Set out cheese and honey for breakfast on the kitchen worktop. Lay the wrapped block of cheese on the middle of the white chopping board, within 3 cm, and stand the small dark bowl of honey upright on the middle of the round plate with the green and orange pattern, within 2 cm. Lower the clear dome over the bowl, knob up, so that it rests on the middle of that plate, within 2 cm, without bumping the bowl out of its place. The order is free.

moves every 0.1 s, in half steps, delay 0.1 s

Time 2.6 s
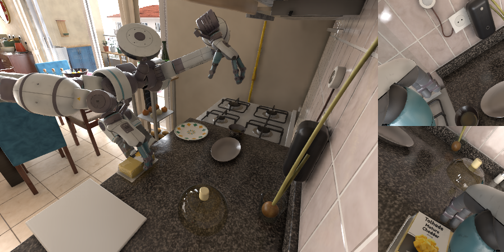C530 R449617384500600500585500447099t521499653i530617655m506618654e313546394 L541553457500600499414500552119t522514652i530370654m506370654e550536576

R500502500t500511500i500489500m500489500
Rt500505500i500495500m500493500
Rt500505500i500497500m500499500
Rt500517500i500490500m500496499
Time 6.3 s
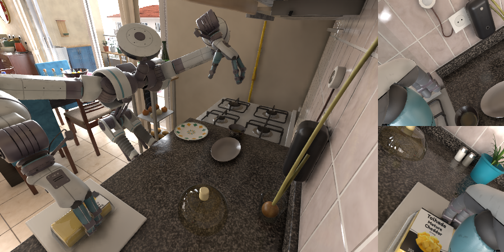C530 R428617324500600500585500447078t522509654i530606655m506608655e309550396 L541553456500600500414500552119t522514652i530370654m506370654e550535576

R499496502
hold
hold
hold
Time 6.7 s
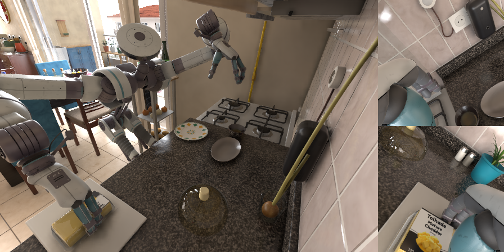C530 R428617324500600500585500447078t522509654i530606655m506608655e309550396 L541553456500600499414500552119t522514652i530370654m506370654e550536576

hold
hold
R500502500t501518499i499489499m500494499
Rt500502500i500499500m500499500
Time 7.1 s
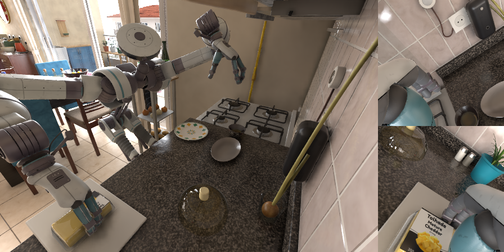C530 R428617324500600500585500447078t522509654i530607655m506608655e309550396 L541553456500600499414500552119t522514652i530370654m506370654e550535576

Rt500499500i500501500m500501500
hold
Rt500499500i500501500m500501500
Rm500501500
Rt500496500i500504500m500505500
Rt500492500i500509500m500508500
Ri500508500m500506500
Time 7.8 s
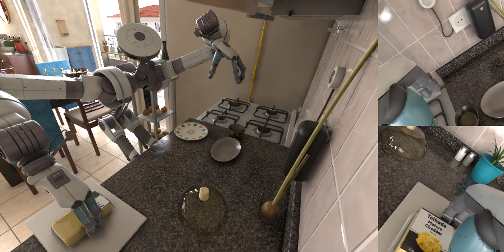C530 R428617324500600500585500447084t521505653i530610655m506611655e309550396 L541553457500600499414500552119t522514652i530370654m506370654e550535576

Rt500496500i500504500
R500498500 L501502498t500499500i500501500m500502500
R500486500t500501500 L509516495t500496501i500505501m500505500
R500468500 L518536491
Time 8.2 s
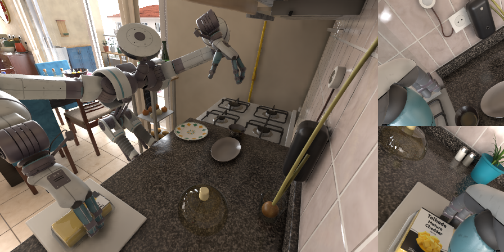C530 R428617324500600500585500447098t521499653i530617655m506617655e309550396 L541553456500600499414500552119t522513652i530371654m506370654e550536576

R500446500 L530562483t500494502i500504501m500501500
R502430501 L541580477t500498501i500501500m500501500e514540493
R502426501 L548592474m500501500e515544496
R500432500 L549596472e516550494
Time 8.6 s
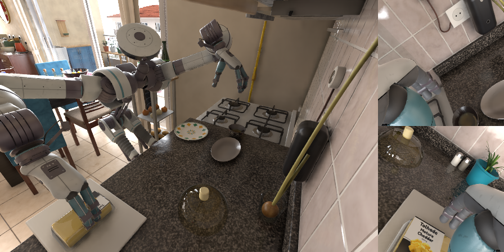C530 R428607324500600499585499447097t521499653i530617655m506617655e309549397 L546564453500600500414500552113t522508654i530376655m506374654e552542575

R498448499 L549596472e515552492
R501466498 L548598472500500500500e514552493
R501484498 L546600473e512550493
L542600476
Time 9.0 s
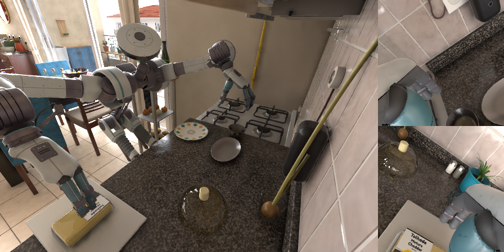C530 R428596324500600499585499447097t521499653i530617655m506617655e309548397 L557584447500600500414500552113t522509653i530376655m506375654e555552573

R500500500 L530598483
L521588488
L511568494e504530500
L505544498
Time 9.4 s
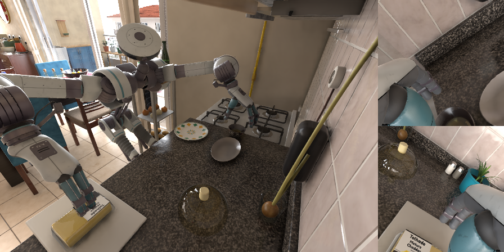C530 R428595324500600500585500447097t521499653i530617655m506617655e309548397 L563605443499600500414499552113t522509653i530376655m506375654e557563571

L500520500
hold
hold
L496512503
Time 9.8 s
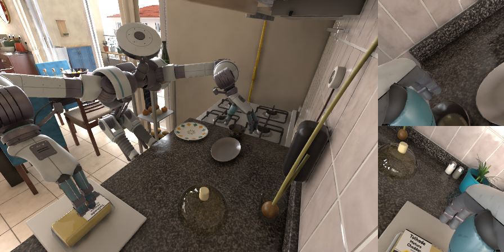C530 R428595324500600500585500447097t521499653i530617655m506617655e309548397 L564611443500600500414500552113t522509653i530376655m506375654e558566572

L492526507t500499500i500502500m500502500
L493534506t500496500i500505500m500505500
L497528501i500504500
L500516500t500498500m500501500
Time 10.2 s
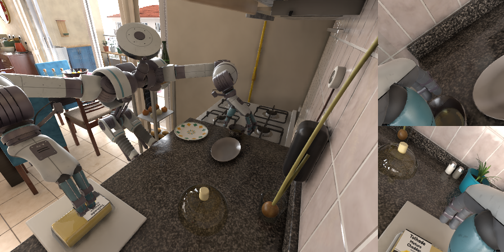C530 R428595324500600500585500447097t521499653i530617655m506617655e309548397 L563615444500600500414500552109t522507654i530378655m506377654e558568573

L500506500t500490501i500507501m500504500
Lt499500500i500501500m500501500
Lt500493501i500504501m500503500
Lt500503499i500499499
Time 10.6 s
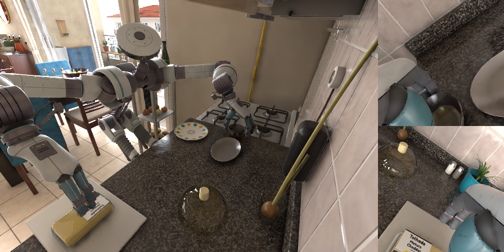C530 R428595324500600500585500447097t521499653i530617655m506617655e309548397 L563617444500600500414500552097t522500654i530384655m506381654e558569573

Lt500499499i500503499m500505500
Lt500500499i500502499m500505500
Lt500497500i500505500m500505500
Lt500495500i500507500m500505500
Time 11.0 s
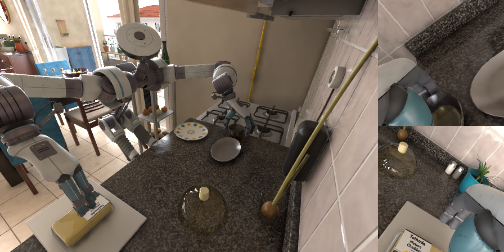C530 R428595324500600500585500447097t521499653i530617655m506617655e309548397 L563617444500600500414500552095t522500653i530386654m506385654e558569573

Lm500505500
Lt500496500i500506500m500505500
Lt500496500i500506500m500505500
Lt500496500i500506500m500505500
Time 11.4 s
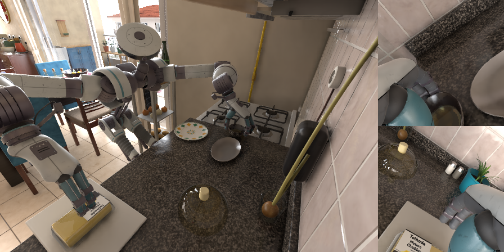C530 R428595324500600500585500447097t521499653i530617655m506617655e309548397 L563617444500600500414500552083t522495653i530393654m506391654e558569573

Lt500496500i500506500m500505500
Lt500502500i500501500m500505500
Lm500505500
Lm500505500
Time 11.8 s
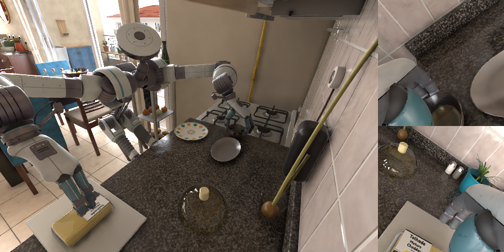C530 R428595324500600500585500447097t521499653i530617655m506617655e309548397 L563617444500600500414500552076t522493653i530398654m506397654e558569573

Lm500505500
Lt500498500i500502500m499500500
Lt500491500i500505500m500501499
Lt500485500i500508500m500502499
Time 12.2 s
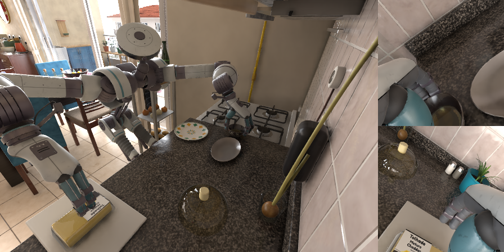C530 R428595324500600500585500447097t521499653i530617655m506617655e309548397 L563617444500600500414500552076t522496653i530398654m506401655e558569573

Lt500485500i500509500m500504499
Lt500486500i500511499m500507499
Li500512499m500508499
hold
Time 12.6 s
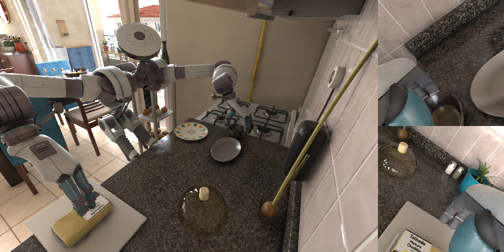C530 R428595324500600500585500447097t521499653i530617655m506617655e309548397 L563617444500600500414500552071t521491653i530399655m506400654e558569573

Lt500486500
hold
L500496500
L497482501
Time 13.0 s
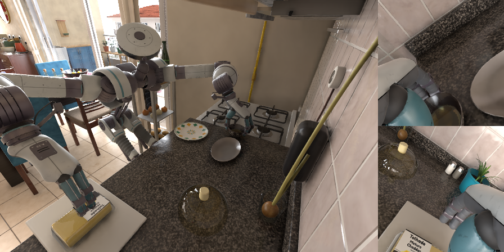C530 R428595324500600500585500447097t521499653i530617655m506617655e309548397 L563617444500600500414500552070t521491653i530400655m506401654e558569573

L491464500e497474496
L471450500
L448446502
L421456503
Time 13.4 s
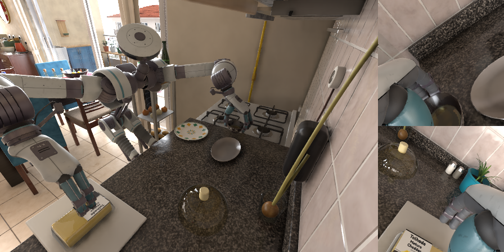C530 R428595324500600500585500447097t521499653i530617655m506617655e309548397 L559610444500600500414500552070t521491653i530400655m506401654e558566572

L404474506e496478480
L393488507e494474475
L391496506
L391500506
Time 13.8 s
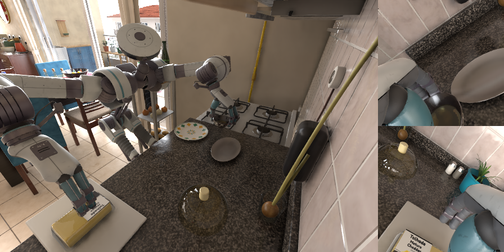C530 R428595324500600500585500448097t521499653i530617655m506617655e309548397 L539605445500600499414501552070t521491653i530400655m506401654e557561569

Re502500501 L391504506e493488455
L392504505e491482449
L394510505e490484447
L411522507
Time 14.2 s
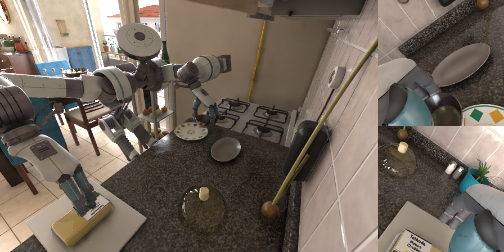C530 R428595324500600500585500447097t521499653i530617655m506617655e309547397 L517606447500600499414501551070t521491653i530400655m506401654e555558560

L432534503
L462538502502500501500
L484532501
L496518500
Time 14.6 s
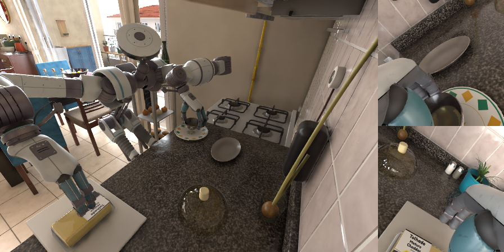C530 R428595324500600500585500447097t521499653i530617655m506617655e309547397 L504613448500600500414500551070t521491653i530400655m506401654e554559552

hold
L500498500
hold
hold
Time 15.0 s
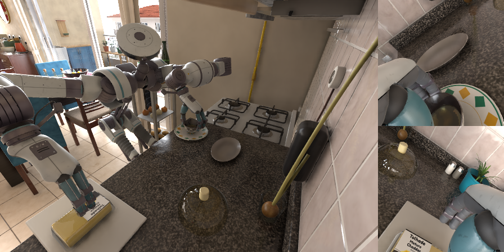C530 R428595324500600500585499447097t521499653i530617655m506617655e309547397 L504614447500600500414500551070t521491653i530400655m506401654e554560551

L499502502
L498506504
L496506503
L496506503
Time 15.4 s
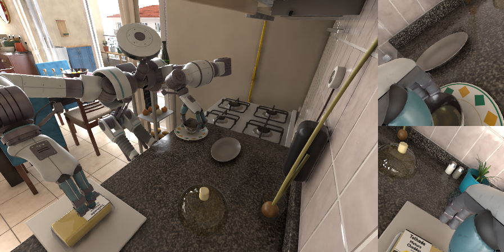C530 R428595324500600500585500447097t521499653i530617655m506617655e309547397 L504615448500600500414500551070t521491653i530400655m506401654e554560551

L499508502
L499510502
L500510500
L500510500
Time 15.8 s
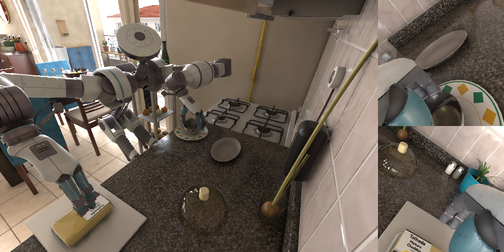C530 R428595324500600500585500447097t521499653i530617655m506617655e309547397 L503617448500600500414500551070t521491653i530400655m506401654e555562551

L500498500
hold
hold
hold
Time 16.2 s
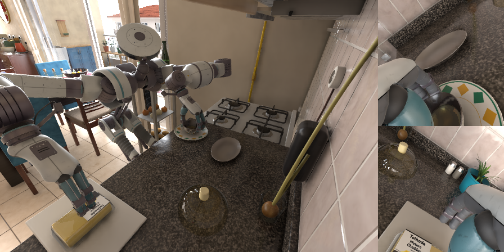C530 R428595324500600500585500447097t521499653i530617655m506617655e309547397 L503617448500600500414500551069t521491653i530401654m506402654e555562551

hold
hold
L500502500t501491500i499507500m501504500
Lt500498500i500502500m500501500
Lt500501500i500499500m500499500
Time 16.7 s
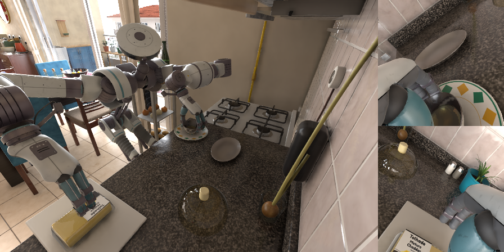C530 R428595324500600500585500447097t521499653i530617655m506617655e309547397 L503617448500600500414500551070t521491653i530401655m506402654e555562551

hold
Lt500501500i500499500m500499500
Li500499500m500499500
Lt500504500i500496500m500496500
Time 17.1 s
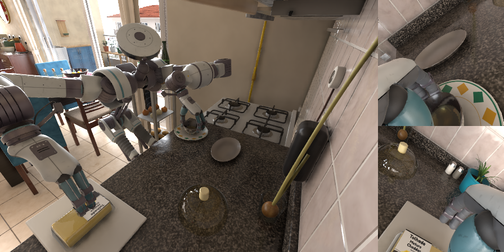C530 R428595324500600500585500447097t521499653i530617655m506617655e309547397 L503617448500600500414500551073t521493653i530399655m506400655e555562551

Lt500507500i500490500m500490500
Lt500510500i500487500m500486500
Lt500511500i500487500m500485500
Lt500508500i500490500m500489500
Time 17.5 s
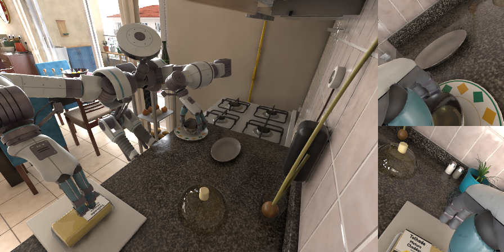C530 R428595324500600500585500447097t521499653i530617655m506617655e309547397 L503617448500600500414500551089t521500653i530390655m505391655e555562551

Lt500503500
R500498500t500501500i500499500m500499500 L500496500
R506482501t500504500i500496500m500495500 L500480500t500498500
R514466502t500508500i500492500m500492500 L500460500t500498500
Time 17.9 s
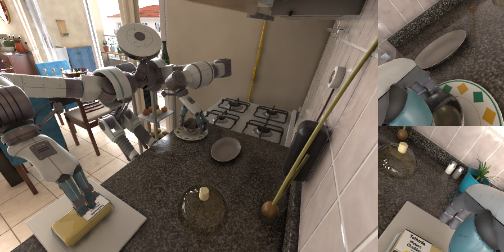C530 R428595324500600500585500447097t521500653i530617655m506617655e309547397 L503617448500600500414500551106t521507653i530380655m505380655e555562551

R541458506t500510500i500490500m500489500e506502492 L500432500t500498500e493460506
R566460509t500511500i500489500m500489500e546530453 L500414500e490448507
R577474510t500510500i500489500m500489500e556550442 L502416501e490452507
R570492506t500510500i500489500m500489500e551554447 L502432501e491466509
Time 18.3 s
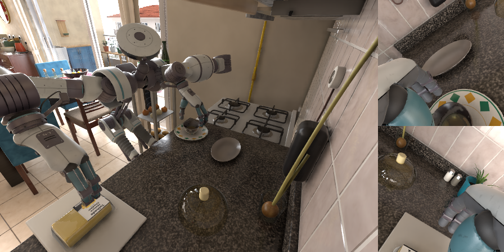C530 R436587325500600499585499447076t522510653i530606655m506605655e314550392 L503604448500600500414500551104t521504653i530380655m505380655e553555552

R565500506500498500500t500509500i500490500m500495500e552562451 L502440501e493468506
R554498508t500508500i500495500m500494500e546564458 L504448506
R541500506t500502500i500497500e534530474 L506466511
R531498504t500502500e519480493 L508480515
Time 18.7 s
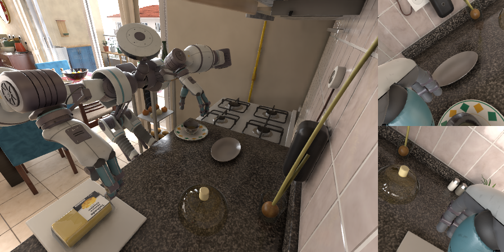C530 R449586327500600500585500448054t522521654i530594655m506596655e325562381 L504591449500600500414500551104t521504653i530380655m505380655e552548553

R531496505t500503499i500495499m500498499e514450502 L510484516
R530498507t499500500i500499500m500500499e514450504 L509484518
R531500505t500501500 L510484516
R530500503m500501500 L509486513
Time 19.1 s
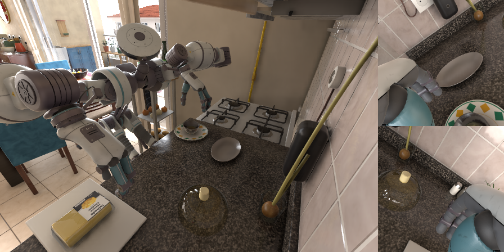C530 R455585328499600500586500448047t522524653i530591654m506592654e329555381 L506587452500600500414500551104t521504653i530380655m505380655e552546557

R536500504 L511488519
R555498506 L525490541
R575498511 L538494564
R590500516 L550498581e510518602
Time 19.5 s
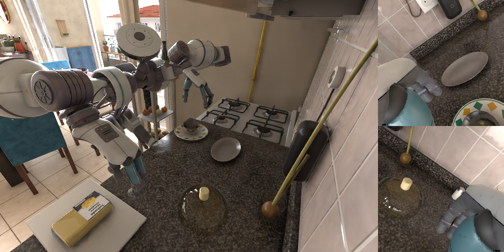C530 R464585328500600500586500448049t521523653i530592655m506593654e335544381 L508584457500600500414500551104t521504653i530380655m505380655e553546564

R602500517 L555500590e505520617
R609500513 L556500593e499522625
R610500514 L555500594e493528627
R610502514 L557498595e486530628
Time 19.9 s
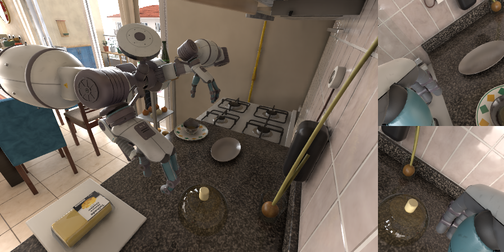C530 R484585331499600500585501448049t521523653i530592655m506593654e354528381 L519584475500600500414500552104t521504653i530380655m505380655e554551587

R610508516 L559500596e479534625
R598524513 L556502593e473534620
R579542511 L551500584e469530609
R550550506 L539500567e471524586
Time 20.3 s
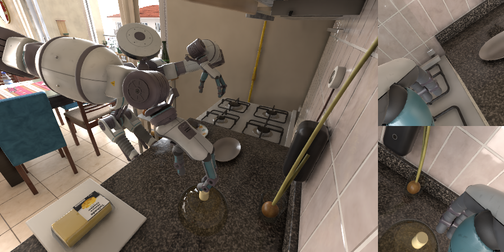C530 R507587335499600500586501448049t521523653i530592655m506593654e376520381 L532584495500600500414500552104t521504653i530380655m505380655e550558613

R524542500499498497500 L526498548e477516558
R506528496 L514498526
R499514497501500498500 L507498510
hold
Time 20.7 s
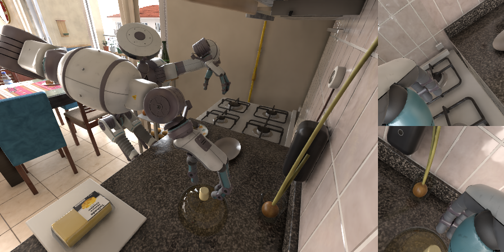C530 R514596336500600500586500449049t521523653i530592655m506593654e383520380 L538583506500600500414500551104t521504653i530380655m505380655e545561627

hold
L500500500
R498498499
hold
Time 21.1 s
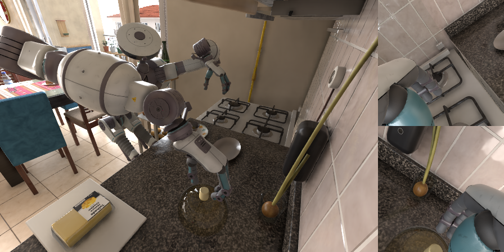C530 R514597336500600500586500449049t521523653i530592655m506593654e383521380 L538584506500600500414500551104t521504653i530380655m505380655e545562627

R498498499
hold
hold
hold
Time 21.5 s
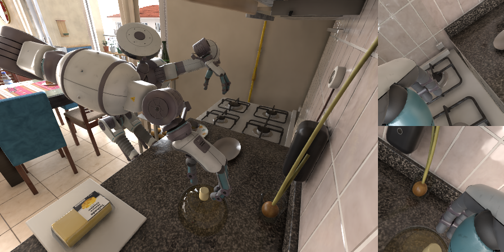C530 R513596335500600500586500449049t521523653i530592655m506593654e383521380 L538584506500600500414500551104t521504653i530380655m505380655e545562627

R501514503
R502530505t500502500i500497500m500499501
R500536504t500506500i500494500m500496501
R499530502t500509500i500491500m500492500
R500518500t500511500i500489500m500490500
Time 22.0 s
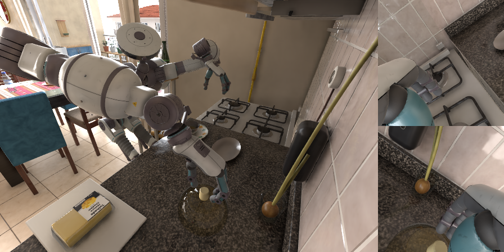C530 R514601336500600500586500449045t522525653i530590655m506592655e383522380 L538584506500600500414500551104t521504653i530380655m505380655e545562627

Rt500511500i500489500m500489500 L500500500
Rt500510500i500494500m500489500
Rt500503500i500494500m500494500
Rt500498499i500499499m500494499
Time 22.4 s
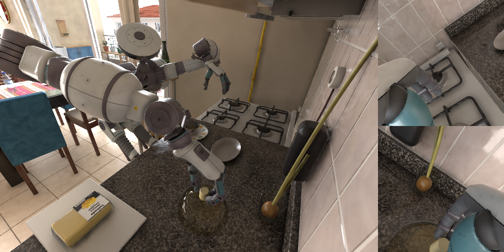C530 R514603336500600500586500449022t522537654i530579655m506579655e384522379 L538584506500600500414500551104t521504653i530380655m505380655e545562627

Rt500504499i500495499m500498499
Rt501512497i500493498m500497499
Rt502519495i500490497m500497498
hold
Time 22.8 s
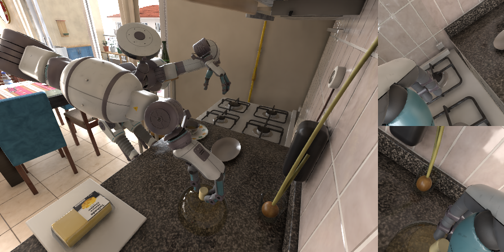C530 R514603336500600500586500449020t521536653i530577655m506576655e384522379 L538584506500600500414500551104t521504653i530380655m505380655e545562627

Rt501514496
Rt501513497
hold
hold
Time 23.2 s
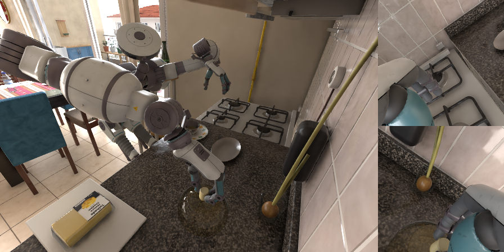C530 R514603336500600500586500449018t521538653i530577655m506577654e384522379 L538584506500600500414500551104t521504653i530380655m505380655e545562627

hold
hold
R502500501
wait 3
R500480500
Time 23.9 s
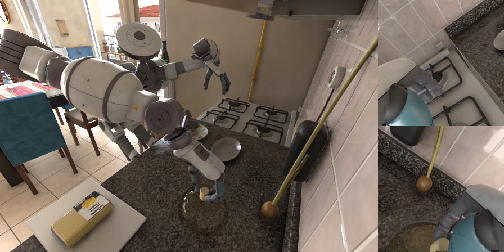C530 R514603336500600500586500449018t521538653i530577655m506577654e384522379 L538584506500600500414500551104t521504653i530380655m505380655e545562627

R501456503
R499428515498500499500t502515496
R497414534t502514497
R494420564t502515496i499492498m501494498
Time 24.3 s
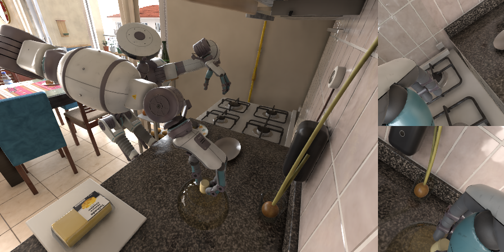C530 R514593338500600500586500449017t522539653i530574654m505579655e382520381 L538584506500600500414500551104t521504653i530380655m505380655e545562627

R492442587t501515495m501491497
R491470604t500516495i499493498m501490496e481452535
R493488614m501489496
R491498617m501488495
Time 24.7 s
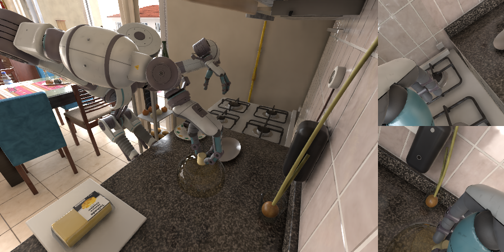C530 R512583357501600499586499449013t524542653i530571653m505579655e378511387 L538584506500600500414500551104t521504653i530380655m505380655e545562627

R490500617t499515495
R490502615e489486515
R490502615e491496505
R490502615e495506497
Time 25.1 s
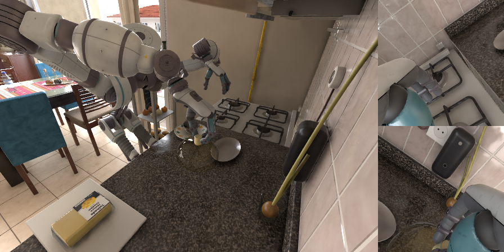C530 R510583381501600499586499448013t524542653i530571653m506579655e375504393 L538584506500600500414500551104t521504653i530380655m505380655e545562627

R492498616t498515495e502492505
R490500617e509494504
R491498617e514492507
R490502617e522498501
